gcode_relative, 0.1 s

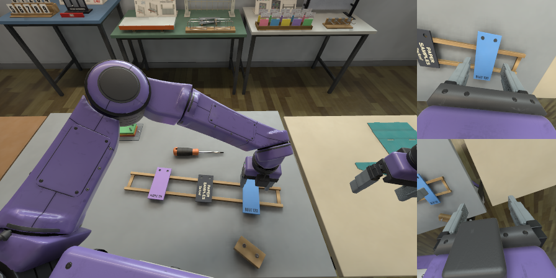R 380 -360 1019, 0 0 -100, 0 -100 0, 94. L 403 -84 890, 0 1 -100, 6 -100 -1, 68. Base. Camera 124 14 1449, 61 12 -79, 19 -98 0

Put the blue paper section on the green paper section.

T2 G91 G1 X-0.1 Y0.1 Z-0.9
